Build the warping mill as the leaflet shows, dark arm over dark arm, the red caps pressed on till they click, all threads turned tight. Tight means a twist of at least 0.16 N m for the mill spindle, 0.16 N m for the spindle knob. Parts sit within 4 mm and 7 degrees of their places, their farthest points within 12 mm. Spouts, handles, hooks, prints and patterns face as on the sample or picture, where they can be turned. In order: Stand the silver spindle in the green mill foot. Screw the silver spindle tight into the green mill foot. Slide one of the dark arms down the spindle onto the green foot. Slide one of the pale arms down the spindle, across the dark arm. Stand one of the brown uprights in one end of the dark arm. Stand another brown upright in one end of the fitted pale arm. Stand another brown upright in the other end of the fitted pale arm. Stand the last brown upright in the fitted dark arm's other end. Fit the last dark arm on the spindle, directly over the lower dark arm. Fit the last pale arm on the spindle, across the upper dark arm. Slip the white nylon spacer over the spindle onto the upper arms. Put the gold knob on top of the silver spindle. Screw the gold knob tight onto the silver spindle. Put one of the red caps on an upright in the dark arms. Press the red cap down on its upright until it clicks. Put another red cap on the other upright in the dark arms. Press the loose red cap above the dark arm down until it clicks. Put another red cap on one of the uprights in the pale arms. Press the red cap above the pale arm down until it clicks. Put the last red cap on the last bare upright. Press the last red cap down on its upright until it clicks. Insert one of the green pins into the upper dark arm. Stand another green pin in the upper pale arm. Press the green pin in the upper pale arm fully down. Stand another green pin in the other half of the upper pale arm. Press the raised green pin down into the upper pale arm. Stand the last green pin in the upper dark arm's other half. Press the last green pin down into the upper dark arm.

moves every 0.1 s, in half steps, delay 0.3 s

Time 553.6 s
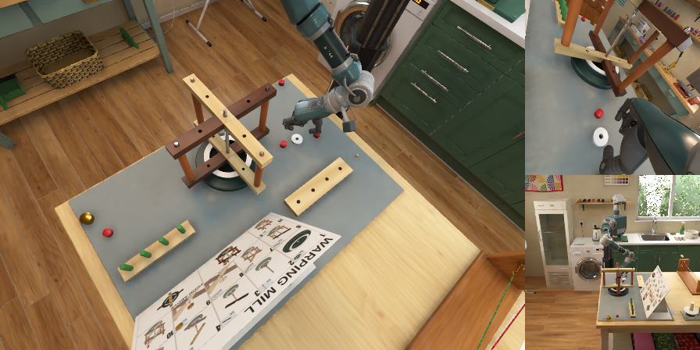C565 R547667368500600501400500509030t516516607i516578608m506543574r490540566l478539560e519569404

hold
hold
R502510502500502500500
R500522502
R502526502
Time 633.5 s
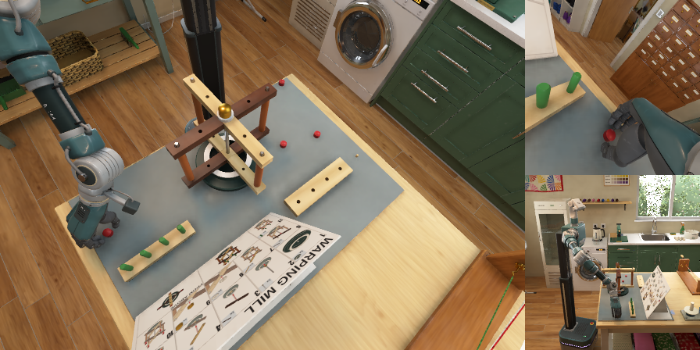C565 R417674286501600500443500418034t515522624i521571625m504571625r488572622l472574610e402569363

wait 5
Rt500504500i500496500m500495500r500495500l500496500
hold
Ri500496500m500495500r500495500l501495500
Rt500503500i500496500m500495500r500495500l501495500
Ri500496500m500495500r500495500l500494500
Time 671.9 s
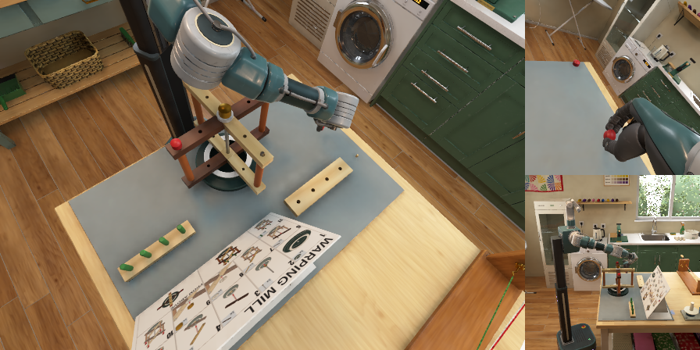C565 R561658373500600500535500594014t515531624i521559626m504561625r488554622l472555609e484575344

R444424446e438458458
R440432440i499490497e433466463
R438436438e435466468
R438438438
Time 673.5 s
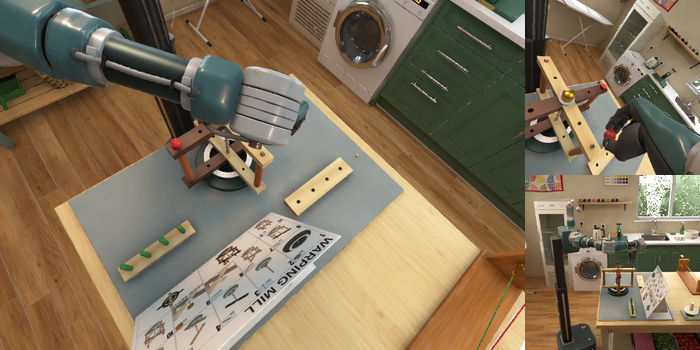C565 R514603323500600500535499594013t515532624i521559626m503562625r488554622l472555609e432546321

R498522504
hold
hold
hold
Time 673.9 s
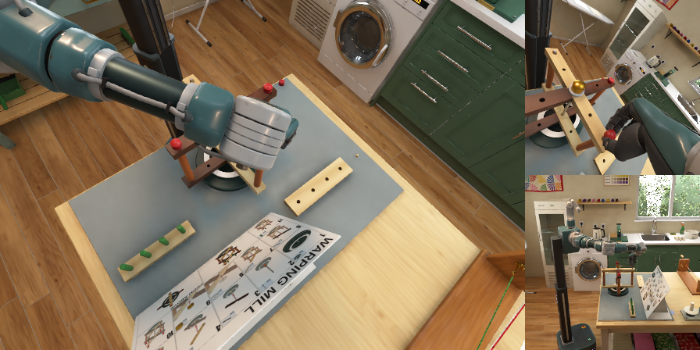C565 R511612321500600501535500594013t515532624i521559626m503562625r488554622l472555609e431549321

R500500500
R500502500
R500504502
R500504502
R498506502t500514496m501494498
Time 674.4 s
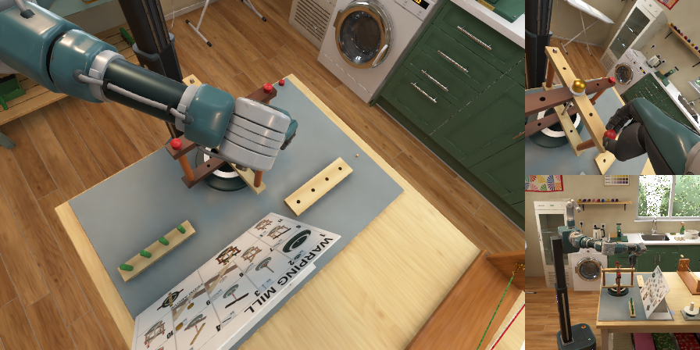C565 R511612320500600500535500594013t515532624i521559626m503562625r488554622l472555609e431549321

R498506504
R498506504
R498506504
R498506504
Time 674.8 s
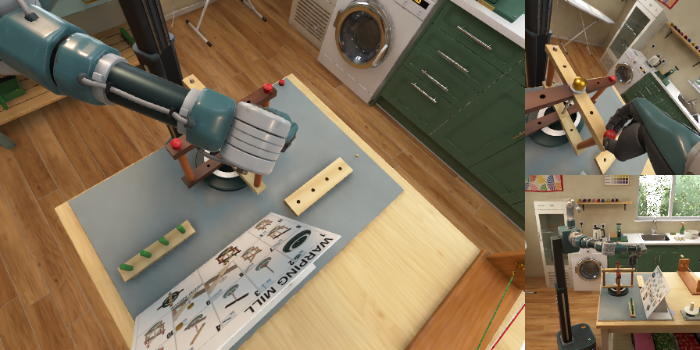C565 R512613320500600500535500594013t515532624i521559626m504562626r488554622l472555609e431549321

R500504504
hold
hold
hold
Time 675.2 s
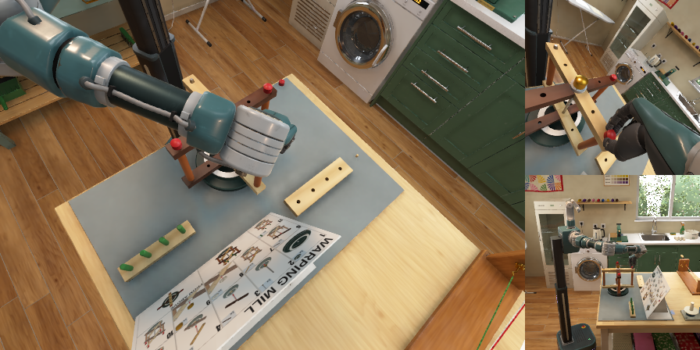C565 R511615320500600500535500594013t514532624i521559626m504562626r488554622l472555609e431550321

Rt501507498i500495498m500497498
Rt501500500i500499500m500499500
Rt500499500i500501500m500501500r500501500l500501500
Rt500499500i500502500m500502500r500502500l500502500
Rt500499500i500502500m500503500r500503500l500503500
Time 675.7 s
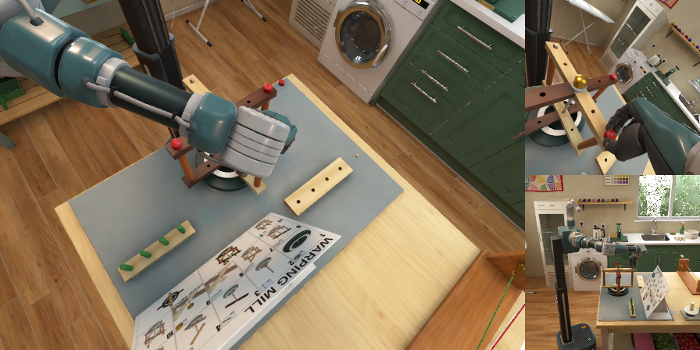C565 R512615320500600500535500594014t514531624i521559626m504562626r488554622l472555609e432550321

Rt500498500i500503500m500503500r500504500l500504500
Rt500493500i500510500m500508500r500513500l500512500
Rt500493500i500510500l500512500
Ri500508499r500511500l500510500
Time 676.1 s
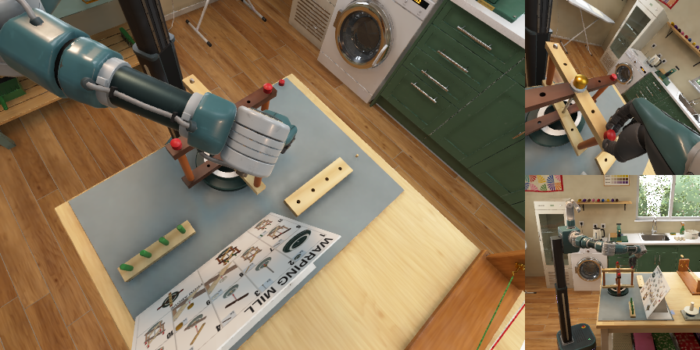C565 R512615320500600500535500594018t515529625i521561626m504564626r488555622l472557609e432550321

Rr500506500l500507500
Rr500504500
Ri499500500
R498492502i500499500
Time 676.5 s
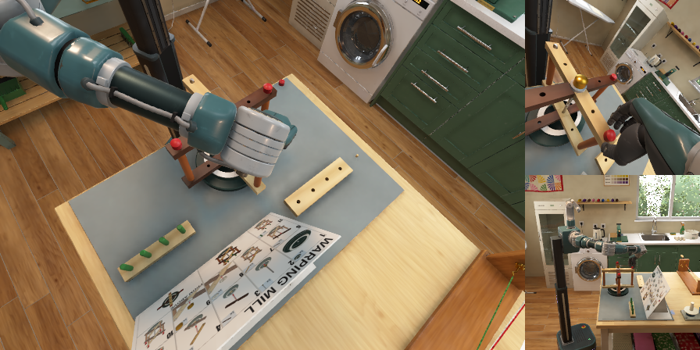C565 R512615320500600500535500594033t514523625i521571626m504571626r488568622l472570609e432550321

R498478502
R496472496
R491478486
R491488478
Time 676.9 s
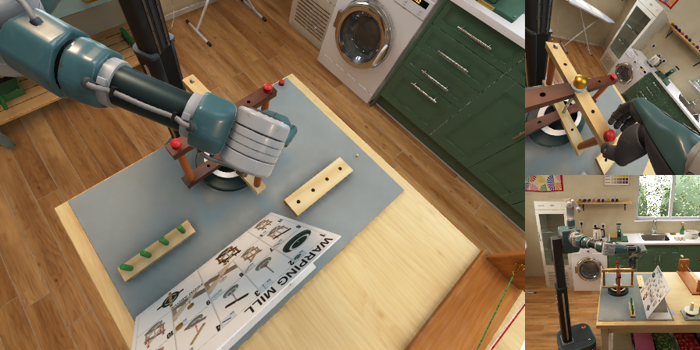C565 R512615320500600500535500594035t514522625i521572625m504572626r487572622l472574609e432550321

R491498476
R493510484
R498520494e510502500
R498524502e510502498
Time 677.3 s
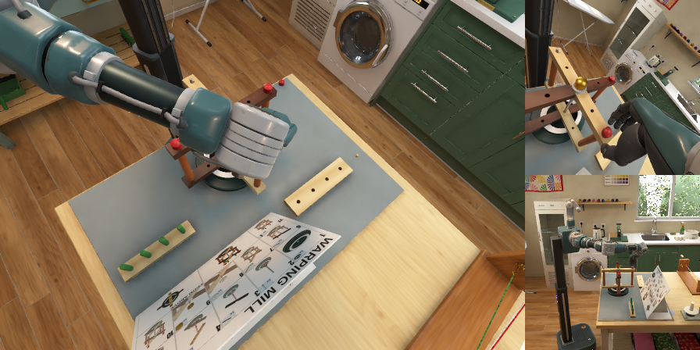C565 R510611317500600500535500594035t514522625i521571625m504572626r487572622l472574609e431549321

R498530502498500502500
R498532500i500502501
hold
R496530496i500504502m500504502
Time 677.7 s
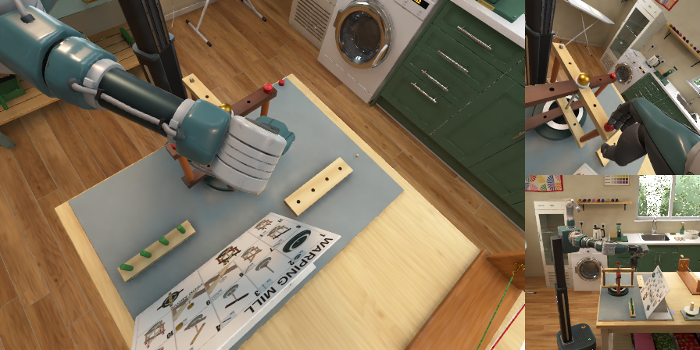C565 R510612314501600501535499594033t514522625i521570625m504570625r487572622l472574609e432549321

Ri500505502m500505502
hold
R498524498i500505502m500505502
R498510498i500505502m500505502
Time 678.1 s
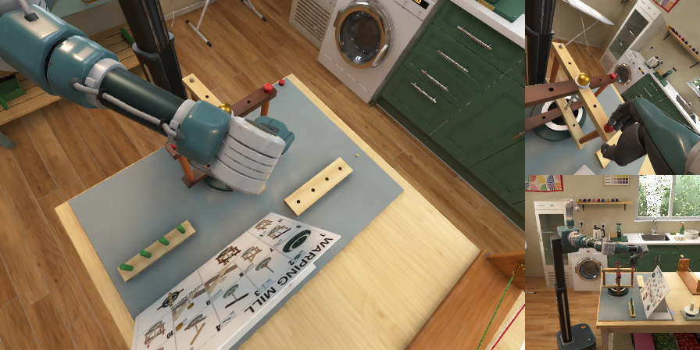C565 R510613315501600502535498594032t514522625i521569624m504569624r487572622l472574609e433550321

R498500502i500505502m500505502
R500492508
R503488518
R505492532
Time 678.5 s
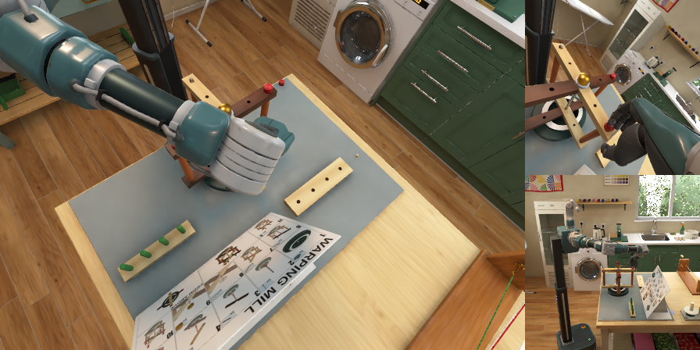C565 R510613314501600502535498594035t514522625i521571626m504572625r487572622l472574609e433550321

R507500534i500498499m500498499
R505512524i500497499m500497499
R502518512m500497499
R500522506
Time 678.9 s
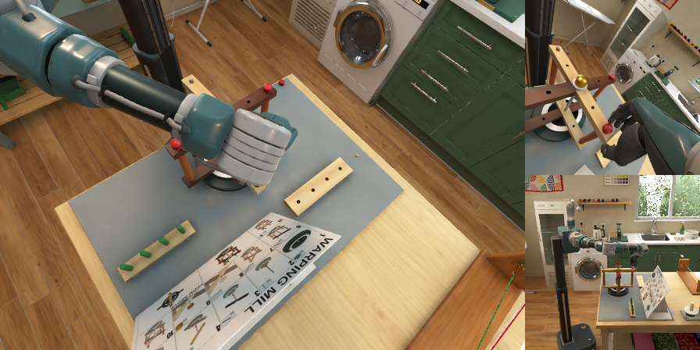C565 R511611317499600500535500594038t514522625i521575627m504575626r487572622l472574609e432549321

R500516504
R498506504
hold
hold
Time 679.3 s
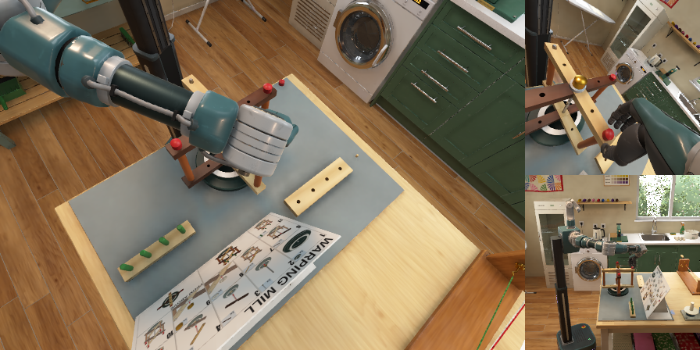C565 R512615320499600500535500594035t514522625i521572626m504572625r487572622l472574609e432550321

hold
Rt501506500i500493500m500495500r500495500l500495500
hold
Rt500506500i500493500m500495500r500495500l500495500
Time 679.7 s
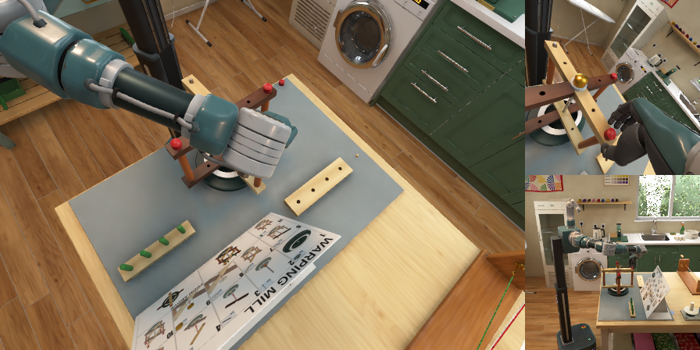C565 R512616320499600500535500594035t514522625i521572626m504572625r487572622l472574609e432550321

Rt500505500i500493500m500495500r500495500l500495500
Rt500505500i500493500m500495500r500495500l500494500
Rt500505500i500493500m500495500r500495500l500494500
Rt500501500i500498499m500495500r500495500l501494500
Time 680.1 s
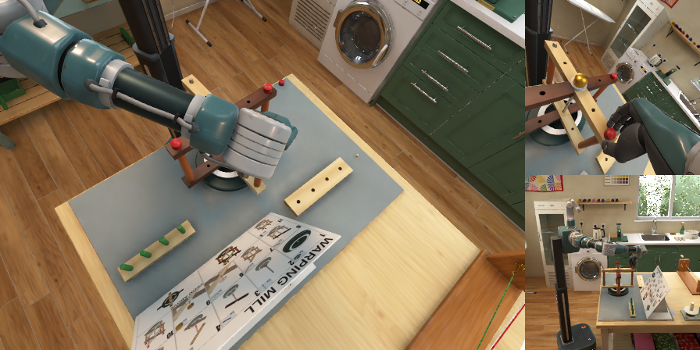C565 R512616320499600500535500594022t515528625i521564626m504566625r487567622l472568609e432550321

Rt500503499i500496499m500499500r500494500l501493500
Rt500508498i500494498m500499499r500493500
Rm500500499
Rt500507498m500499499
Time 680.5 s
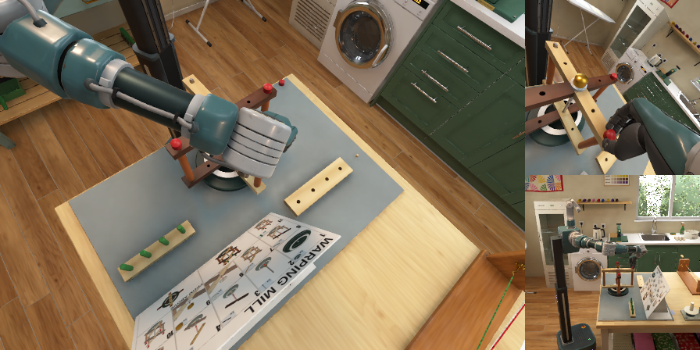C565 R512616320499600500535500594016t515530625i521560626m504561626r487560622l472561610e432550321

R500494502
R500490504m500498499
R500488504
Ri499494498
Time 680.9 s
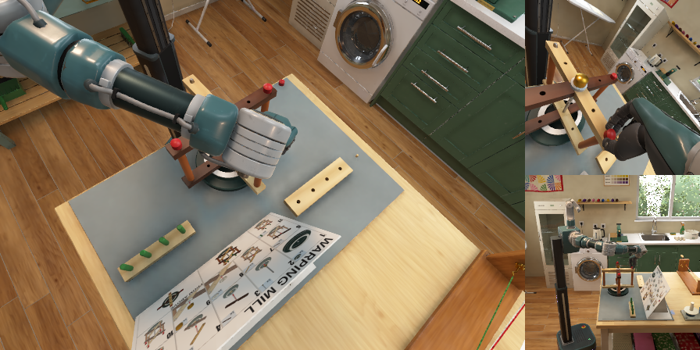C565 R512616320499600500535500594015t515531625i522560626m504562625r487554622l473556609e432550321

hold
hold
R498476504t500503499i500497499m500499499
R498458504t500501500i501500500m501500500e500484502
R500444512500498500500t500497500i500504500m500502500r500503500l500503500e502480500
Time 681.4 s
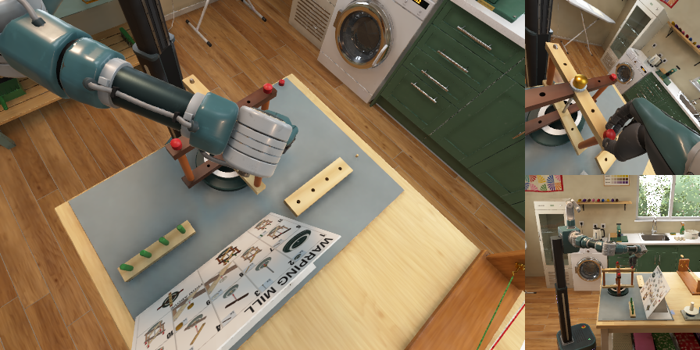C565 R512615320499600500535500594015t515531624i522560626m504562625r487554622l473556609e432550321

R503442524500494500500t500491500i500511500m500508500r500510499l500509500e504484500
R506454544500488500500t500490500i499513499m500510500r500514500l500512500e502488502
R511474566500482500500i499509500m500507501
R515498587500478500500r500509500l500510500
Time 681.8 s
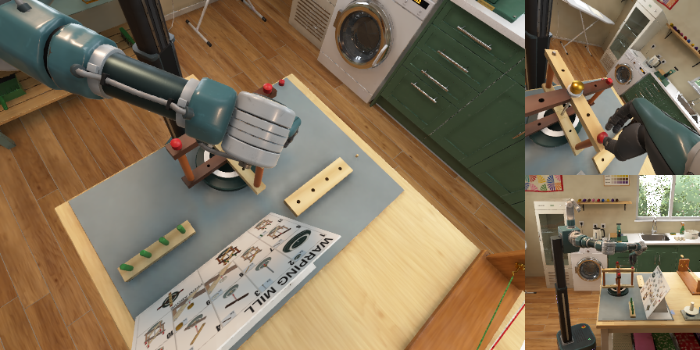C565 R512607320500600500534500594014t515532624i522559626m504562625r487555622l473557609e431547321

R520514601500474500500r500505500l500506500
R518524607500472502500
R518522609500470500500e550498504
R518522609500470500500
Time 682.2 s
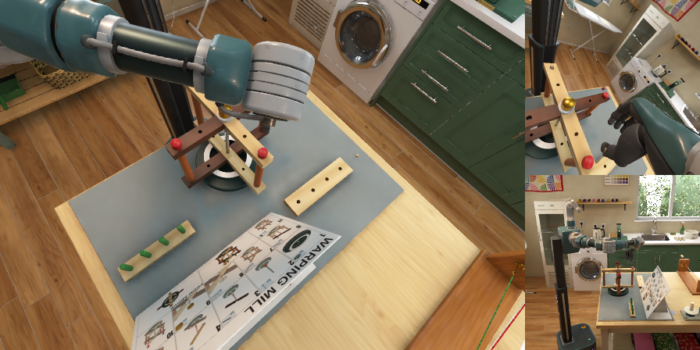C565 R515601333500600500522500597034t515523624i521571626m504571626r487569622l473570610e434545322

R520522607500472498500
R518524607500472500500
R518524607500472500500e571508517
R520522607502472500500e577504523
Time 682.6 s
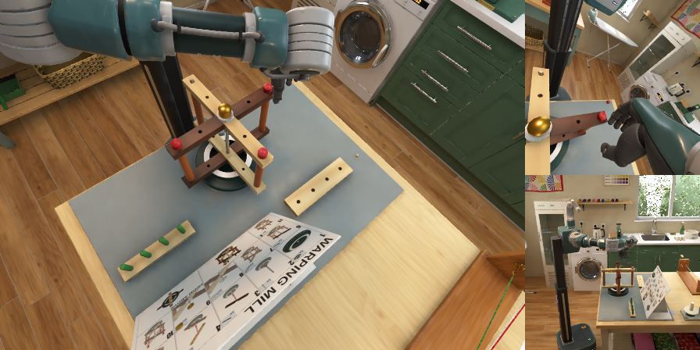C565 R519606356499600500500500600034t515522624i521571626m504572626r487572622l473573610e444546322

R518522607502470500500e581508529
R518526607500470500500e585512537
R518528605500470498500e584516541
R518536601500470498500e582526549
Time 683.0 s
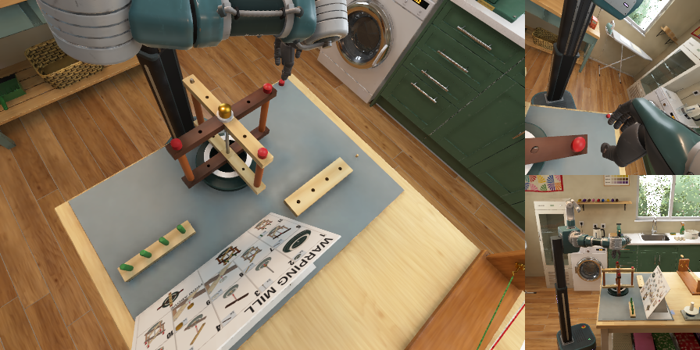C565 R524612379499600500479500598034t515522624i521571626m504572626r487572622l473573610e460547326

R518544597500470500500e580528555
R516558591500470500500e578538563
R515570583502468500500e573540567
R513580574502468500500
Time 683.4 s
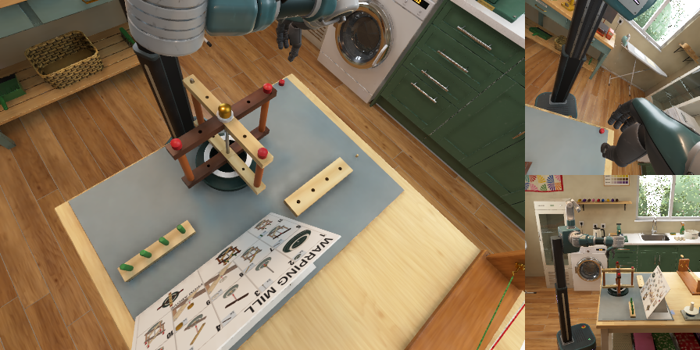C565 R528618401500600500457500590034t515522624i521571626m504572626r487572622l473573610e478550335

R510586562500470498500
R508596548500472498500
R505602534500474498500e531562565
R503602522500476500500e522556561
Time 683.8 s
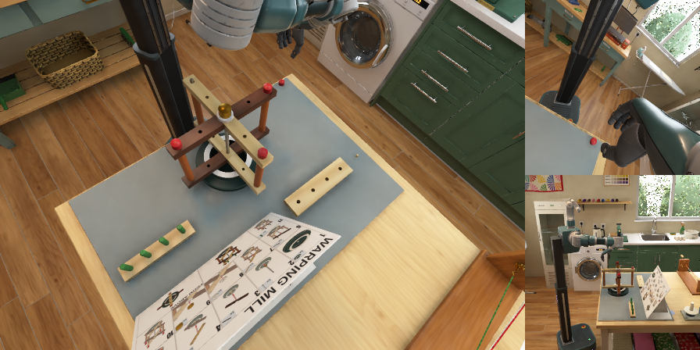C565 R531633419499600500437499577034t515522624i521571626m504572626r487572622l473573610e495559350

R501594514500480500500e514554553
R498572506500488498500
R500546502500494498500
R498524500
